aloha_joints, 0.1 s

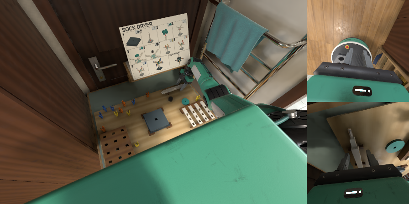R joints 40 25 -3 33 41 -83 66, 646 -477 846, 0 35 -93, -100 1 0, 54. L joints -50 -4 27 99 -157 53 -123, 5 401 704, 0 0 -100, 100 3 0, 30. Torso joints 859. Base. Head -23 57. Camera 117 -29 1637, 50 -22 -84, -40 -92 0
[-0.877, -0.062, 0.467, 1.720, -2.740, 0.928, -2.147, 0.27, 0.690, 0.441, -0.044, 0.572, 0.718, -1.457, 1.160, 0.49, 0.859, 0.000, 0.000, 0.000, -0.407, 0.990]

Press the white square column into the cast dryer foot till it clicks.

[-0.878, -0.062, 0.467, 1.720, -2.739, 0.926, -2.148, 0.27, 0.713, 0.433, -0.050, 0.517, 0.711, -1.424, 1.140, 0.49, 0.859, 0.000, 0.000, 0.000, -0.407, 0.990]
